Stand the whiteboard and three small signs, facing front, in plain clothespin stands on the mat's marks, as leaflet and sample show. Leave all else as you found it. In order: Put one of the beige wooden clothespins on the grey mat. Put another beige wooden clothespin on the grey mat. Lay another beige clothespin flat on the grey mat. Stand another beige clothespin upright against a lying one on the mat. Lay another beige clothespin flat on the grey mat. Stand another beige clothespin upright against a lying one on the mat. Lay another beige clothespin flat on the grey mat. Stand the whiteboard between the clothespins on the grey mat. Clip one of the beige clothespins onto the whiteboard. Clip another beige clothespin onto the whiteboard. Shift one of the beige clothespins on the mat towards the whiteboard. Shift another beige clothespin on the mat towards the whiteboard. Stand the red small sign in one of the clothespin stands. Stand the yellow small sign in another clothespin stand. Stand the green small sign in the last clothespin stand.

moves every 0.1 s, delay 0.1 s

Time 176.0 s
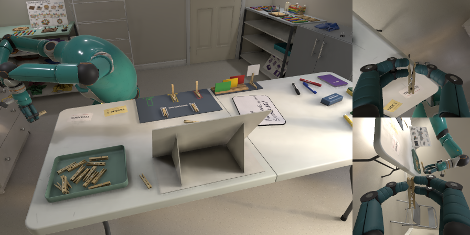C535 R283643534580518443487412454009t500486629i512512630m488512631e226607637 L330646470500600500420500560010t500515629i512488630m488488630e403594471

R505502495526505470500 L479500521500499500500
R504503497524503473500 L481500518500499500500
R503502497520502477500 L484500516
R503502498515501483500 L489500512500499500500
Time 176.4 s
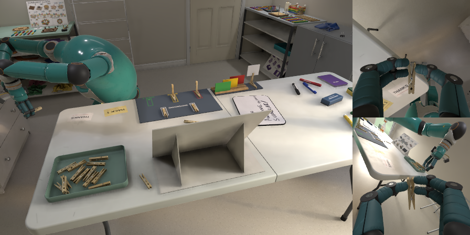C535 R285644533581504442452449429009t500486629i512512630m488512630e225610633 L321646478500600500419500559010t500515629i512488630m488488630e394594471

R502501499510500489500 L493500508
R501500499505500495500 L496500503
R500500499
L500500500
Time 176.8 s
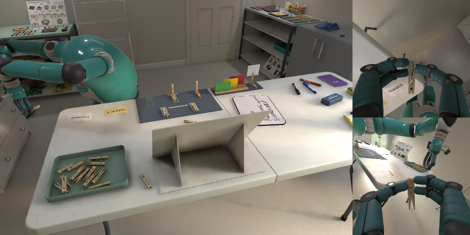C535 R285644532581500442445466424009t500486629i512512630m488512630e224611632 L318646481500600500419500558010t500515629i512488630m488488630e392594471

hold
B500500501
B497502506
B492505515
B486509526
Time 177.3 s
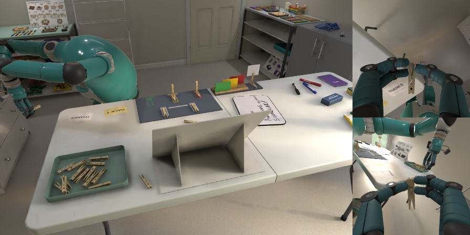C535 R288644531582500443447466422009t500486629i512512630m488512630e225611630 L322647481500600500418500557010t500515629i512488630m488488630e396594473

Li500504499m500503499 B480512537
B474514547
B470516556
B466519564
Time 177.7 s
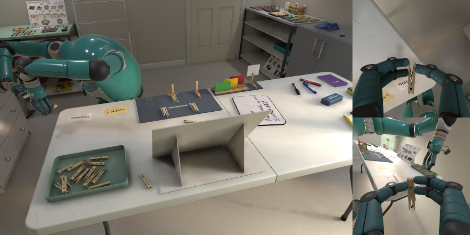C535 R306644527588500453456466417009t500486629i512512630m488512630e231611620 L346646481500600500412500547010t500515629i512488631m488488630e416594479

B462521570
B460522573
B458522577
B457522579
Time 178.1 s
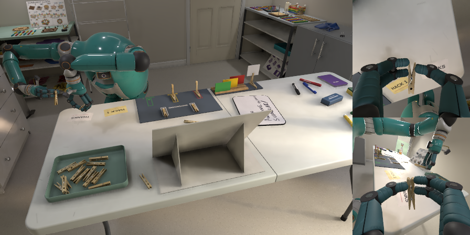C535 R346644525597500476478466409009t500486629i512512630m488512630e253611595 L396646490500600500403500524010t500515629i512489631m488488630e468594508

B457522579
B457522578
B459522574
B463521569
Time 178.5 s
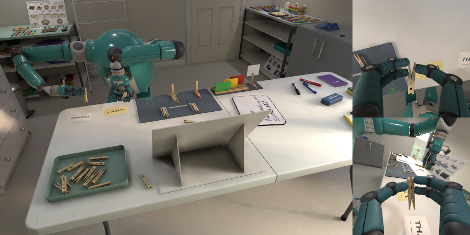C535 R380644531600500497497466406009t500486629i512512630m488512630e270611582 L435646507500600500400500504010t500515629i512489631m488488630e498594535

B467518563
B470516556
B475514547
B480511537
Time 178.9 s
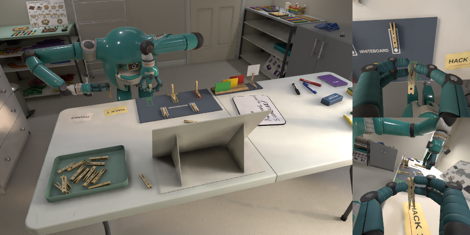C535 R407644542599500515514465407009t500486629i512512630m488512630e292611572 L466646528500600499401500485010t500515629i512489631m488488630e524594570

B486508527
B492505516
hold
hold
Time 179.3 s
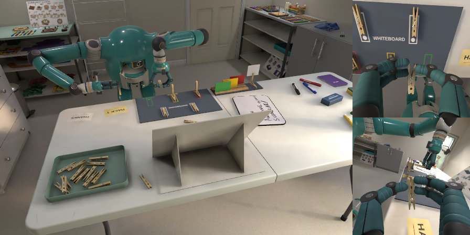C535 R417644548598500522521465408009t500486629i512512630m488512630e302611569 L477646538500600499402500478010t500515629i512489631m488488630e534594587

hold
hold
hold
R514500505t500507496i500495497m500495497 L489501498t500495497i500505497m500504498
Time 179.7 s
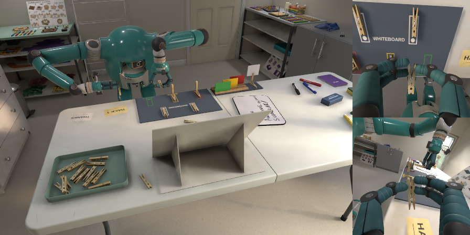C535 R417644547598500522521466408009t500486629i512512630m488512630e302611569 L477646538500600500402500478010t500515629i512489631m488488630e533594586

R530500510t500512493i500490495m500490495 L476504496t500491495i500508495m500507496
R543500515t500517489i500486492m500486492 L469512494t500487492i500511493m500510494
R552501518i500486491 L468521494500499500500m500510495
R556503519500499500500t500518488i500485491m500485491 L474532495i500510495m500510495
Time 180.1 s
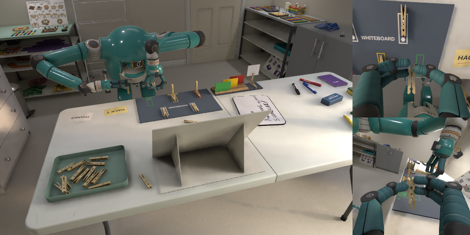C535 R434644553598500522521466408008t500487629i512512630m488512630e310618560 L465651536500600500402500478003t500512627i512492628m488490629e525596579

R554508518 L484540497t500489494i500508497m500510496
R543518515 L491540498500499501500
R530526511 L494535499t500489494e498515496
R515526505 L497525499t500488493i500508496m500510495
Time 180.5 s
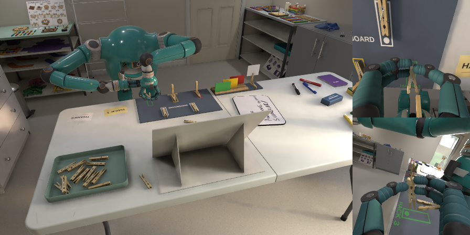C535 R452650560597500523522466409008t500487629i512512630m488512630e321629552 L460666535500600500403500477002t500511628i512493629m488491629e522602576

R506520502 L499516500
R501511500 L500508501
hold
hold
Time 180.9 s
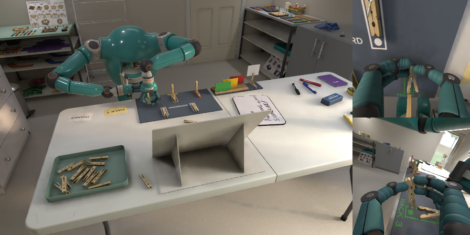C535 R455657561597500523522466409008t500487629i512512630m488512630e325637551 L460672535500600500403500477001t500510628i512493629m488491630e522606575

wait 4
L500499499
hold
L499500499
hold
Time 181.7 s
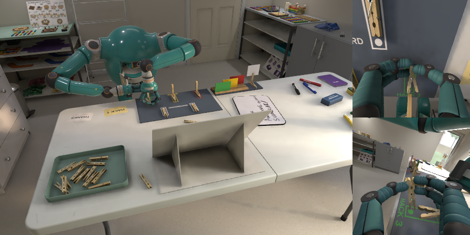C535 R455657561597500523522466409008t500487629i512512630m488512630e325637551 L460672535500600500403500477001t500510628i512493629m488491630e522606575

hold
R500501500
R500503500 L500502501500502500500
R501504500499501500500 L500504502500505500500i500509496m500511494
R501505500 L499505502500506500500
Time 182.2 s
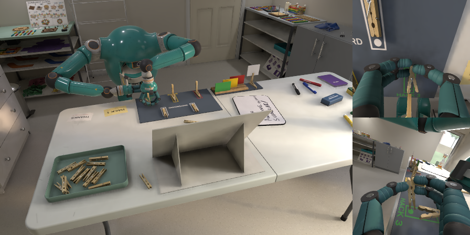C535 R455657561597500523522465409008t500487629i512512630m488512630e325637551 L459672535500600500402500478001t500510628i512493629m488491630e522606575

R501505500499501500500 L499505502500505500500
R500505500 L499505502500505500500
R500505500 L500505502500505499500
R500505500
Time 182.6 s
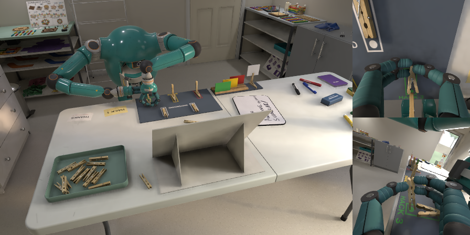C535 R455660561598501521520464409008t500487629i512512630m488512630e325640552 L459675535500600500401500487001t500511628i512494629m488491630e522607575

R500505500 L500501500500501500500
R500500500 L500500500500500500500
R500500499
R500500499
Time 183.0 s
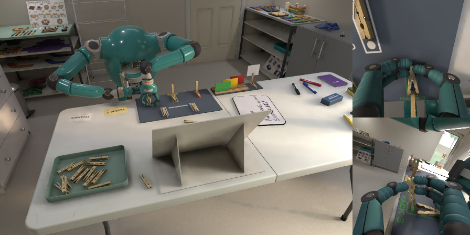C535 R455660561598501521520464409008t500487629i512512630m488512630e325640552 L459675536500600500401500488001t500511628i512494630m488491630e522607575

hold
hold
hold
L499500503500501500500
L499500506500503500500
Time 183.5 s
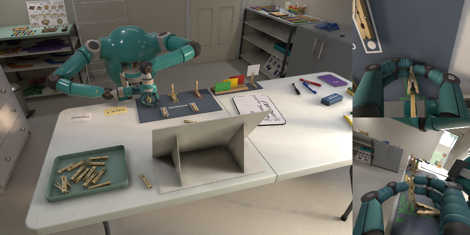C535 R455660561598501522520464409008t500487629i512512630m488512630e325640552 L459675536500600500401500489001t500511628i512494630m488491630e522607575

L499501508
L498501509
L498500508
L498500506
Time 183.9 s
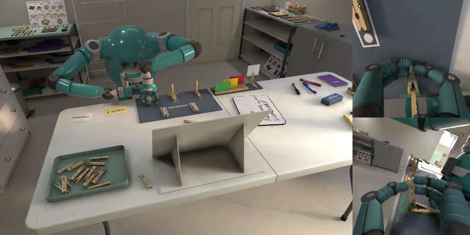C535 R455660561598501521520464409008t500487629i512512630m488512630e325640552 L458675540500600500400500491001t500511628i512494630m488491629e523607575

L499500504
Lt500491494i500506497m500508496
Lt500497498i500502499m500503499
Lt500501500i500499500m500499500
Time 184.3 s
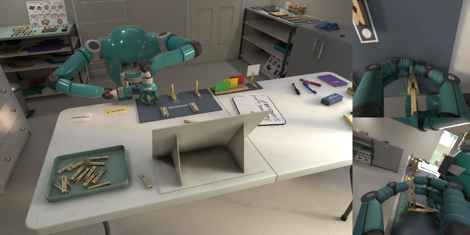C535 R455660561598501521520464409008t500487629i512512630m488512630e325640552 L458675541500600500400500491001t500511628i512494630m488491630e523607575

Lt500502500i500498500m500498500
Lt500503499i500498499m500497499
Lt500504499i500497499m500496499
Lt500507500i500490500m500493500
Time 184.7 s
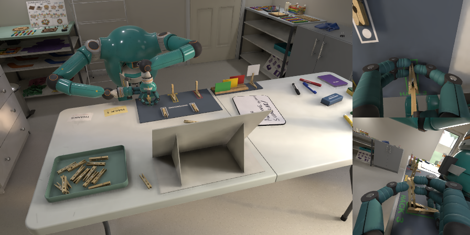C535 R455660561598501521520464409008t500487629i512512630m488512630e325640552 L458675541500600500400500491007t500514628i512491630m488488630e523607575

Lt500505501i500490501
Lt500502501i500494501m500496501
hold
L500499500t500501500i500498500m500498500
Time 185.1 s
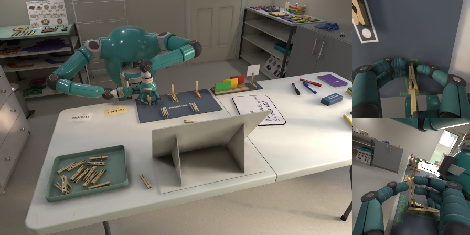C535 R455660561598501521520464409008t500487629i512512630m488512630e325640552 L458675541500600500400500491020t500519629i512482631m488482630e523607575

L500494500m500498500
L500488499i500499500
R500500499501500501500 L501483494
R500500497504500501500 L502479489
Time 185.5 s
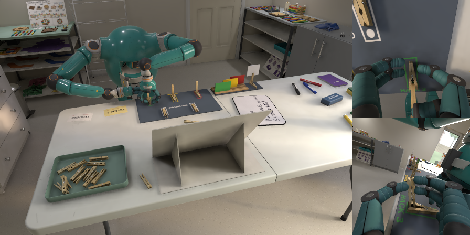C535 R455660560598501521520465409008t500487629i512512630m488512630e325639552 L458671540500600500400500491023t500520629i512481631m488480630e523605576

R501499494509500502500 L503478487
R502499493514500503500 L503480487
R502500492515500504500 L502484491
R502500492515500504500 L501489496
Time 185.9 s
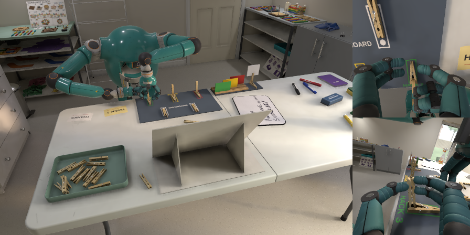C535 R455660558598501522521480404008t500487629i512512630m488512630e326637550 L459663535500600500400500491023t500520629i512481631m488480630e522602575

R501501492513500503500 L501495499
R501502494510500502500
R501502497505500501500
R500502499502500501500
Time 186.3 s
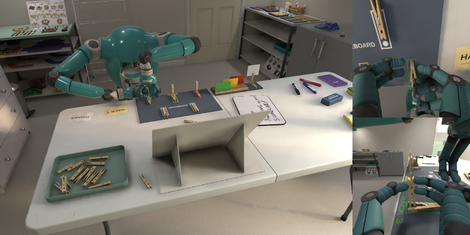C535 R456660555598501522522497402008t500487629i512512630m488512630e329634548 L459661535500600500400500491023t500520629i512481631m488480630e522601575

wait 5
Rt500513492i500488494m500488494
Rt500505497i500496498m500496498
Rt500499500i500501500m500501500
Rt500498500i500502500m500502500
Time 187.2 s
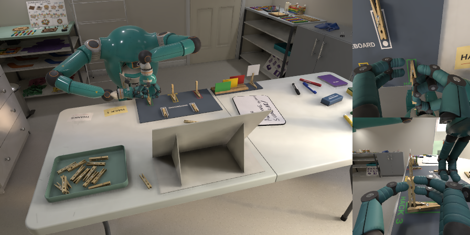C535 R456660555598501522522498402008t500487629i512512630m488512630e329633548 L459661535500600500400500491023t500520629i512481631m488480630e522601575

R500501501t500497500i500503500m500503500
Rt500496500i500504500m500504500
Rt500494500i500506500m500506500
Rm500504500
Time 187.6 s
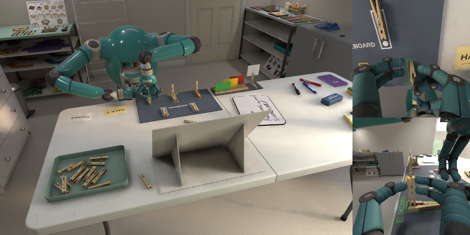C535 R456660555598502522522498402017t500482629i512516630m488516631e328634548 L459661535500600500400500491023t500520629i512481631m488480630e522601575

hold
Rt500499500i500501500m500501500
hold
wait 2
R492496498t500502500i500499500m500499500 L500498500t500509501i500492500m500492500
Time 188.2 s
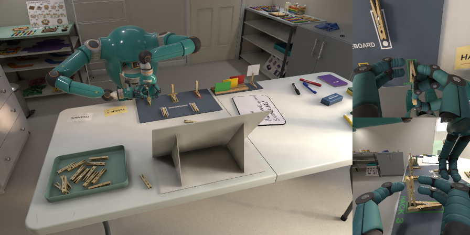C535 R456660555598502522522498402024t500479629i512520631m488520631e328634548 L459661535500600500400500491023t500520629i512481631m488480630e522601575

R485489497498500500500t500507498i500495498m500495498 L500496500t500515504i500483506m500484506
R483479497488500500500t500503499i500498499m500498499 L502495500t500518511i500481515m500481515
R486470497477499500500t500506497i500495498m500495498 L503495500500499501500t500525515i500479513m500479514
R492465498467498500500t500499500i500499500m500499500 L504495500501495502500m500486508
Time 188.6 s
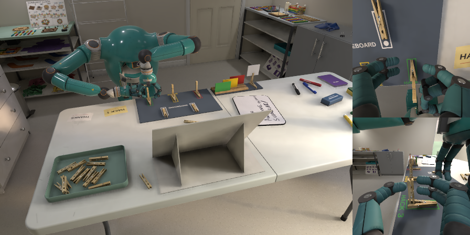C535 R450653554598504522522486403017t500483628i512517629m488517630e322624550 L460659535500600500400500491058t500537637i512462642m488462641e522600576

R496462499460496500500t500504499i500496499m500496499 L505495500501490503500t500512505i500489503m500489503
R496463499458495501500t500497503i500501502m500502502 L505495501501488503500
R494463497457493501500t500498502 L505495501502487504500
R486469493458491502500 L505496500503486504500e506497506
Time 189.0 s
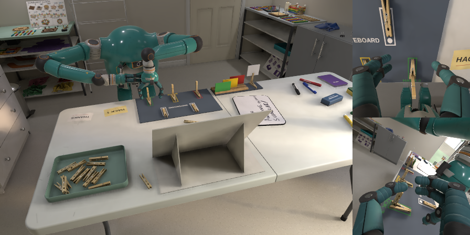C535 R448637553596518521527435430014t500484629i512515630m488515630e320604553 L462657535496600501403496476088t500553646i512449647m488449647e525600578

R479476488459490502500m500501500 L506496500503486504500
R473485484459489503500i500501500 L506496501502487503500
R469494482459487504500 L506497501503487503500
R469498481460484504500 L505496500503487503500
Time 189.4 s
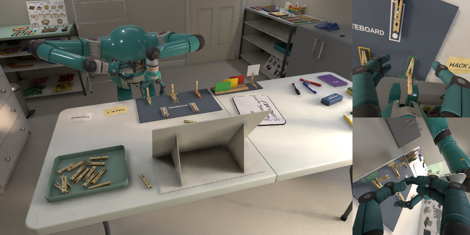C535 R439629548593532520536409479017t500482629i512516631m488517631e316593559 L464655535491599503409493459088t500553645i512448647m488448647e527599580

R468499481460482505500 L506496500503487504500
R468499481461481505500 L506496500504487504500
R469499481462480505500 L506496500504487503500
R469499481463478506500 L505496501504487503500
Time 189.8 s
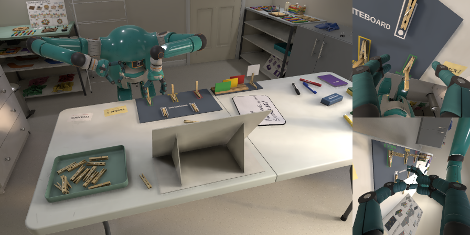C535 R424629539584551518537422550018t500482629i512517631m488517630e309591566 L466654535484598506421491439088t500553645i512448647m488448647e531599583

R469499482464476507500 L505496501504487503500
R469499482465474507500 L506496500504487503500
R469499482467472507500 L506496500505487503500
R470501481469471507500 L506497501505487503500
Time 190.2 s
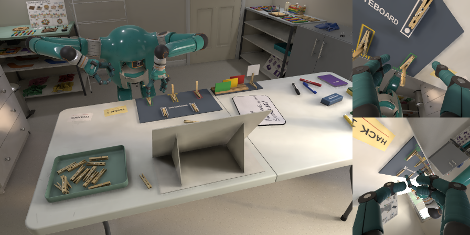C535 R409628531572568515514464592018t500482629i512517631m488517630e308591567 L469652535478597508435492424088t500553645i512448647m488448647e533600585

R470504481470469507500 L506497501505487503500
R471508483471468507500 L506496501505487503500
R472512484473467507500e502499499 L506496500505487502500
R474517485475466508500e503500498 L506497500506488502500e504495504
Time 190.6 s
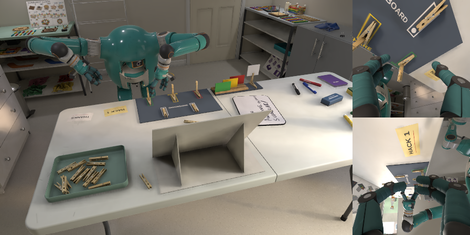C535 R396631523558581512470507595018t500482629i512517631m488517630e308591567 L471650536472595511452495412088t500553645i512448647m488448647e536600587

R476521485475464508500e502503497 L506497500506488502500e504496505
R478524486477463507500e501504497 L506495500506487502500
R479526487479463507500 L506497501506487502500
R481528489481462507500 L506497501506488502500
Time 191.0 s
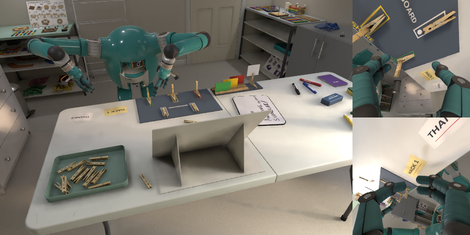C535 R386640517545589509429529565018t500482629i512517631m488517630e309592566 L473649536467594513467502405088t500553645i512448647m488448647e537599588

R484531490482462507500 L506497501506488502500
R489530493485465506500 L505496500506489502500
R493526496488469506500 L504497500505491502500
R496520498491477504500 L503498500504493501500
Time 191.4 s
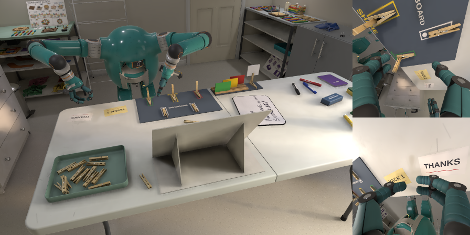C535 R379654513530595506405530503018t500482629i512517631m488517630e310596563 L476647536461591515486511402088t500553645i512448647m488448647e539599590

R499513499495485502500 L502499500503495501500
R500506500498493501500
R501502500499498501500
hold
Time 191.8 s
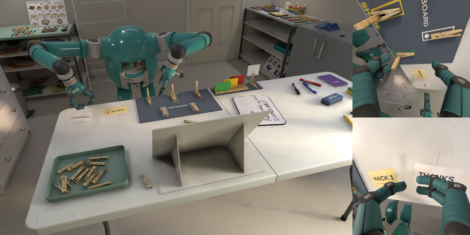C535 R378659512526596505405527483018t500482629i512517631m488517630e310597562 L476646536459590516492514401088t500553645i512448647m488448647e539599591

hold
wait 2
L500500501
hold
hold
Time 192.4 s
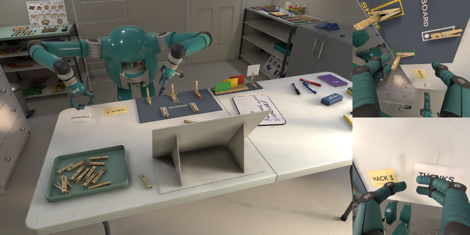C535 R378659512526597505405526483018t500482629i512517631m488517630e310597562 L476646537459590516492514401088t500553645i512448647m488448647e539599591

hold
R499498500 L501499500
R499493500e499498501 L501494500e500499500
R500486500e499496500 L500486500499500500500e500497500
R500481500499500500500e499492500 L499480501e499492500
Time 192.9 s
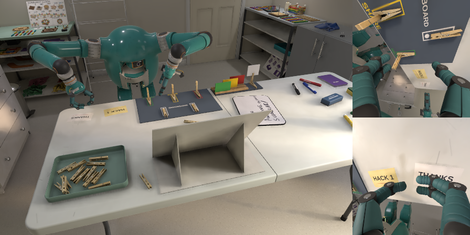C535 R378656512526597505405526483018t500482629i512517631m488517630e310596562 L477644537459590516492514401088t500553645i512448647m488448647e539598591

R500476500e499489501 L500476500e498487500
R500473500e500489500 L500474500e497486499
R500474500e501487500 L500474500e497484500
R500479500e501486500 L500478500e497484500
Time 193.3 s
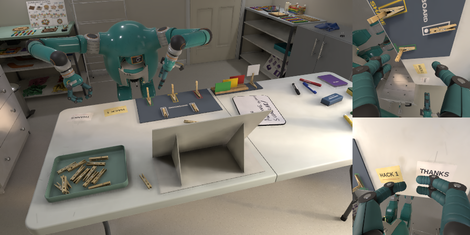C535 R378645512526597504405526483018t500482629i512517631m488517630e310591563 L476633537459590515492513401088t500553645i512448647m488448647e538592591

R500480500e501486500 L500480500e498483500
R500478499e501484501 L500479500e497482501
R500480500e501484501 L500480500499500499500e497483501
R500478500499500500500e501484502 L500478500e497482502
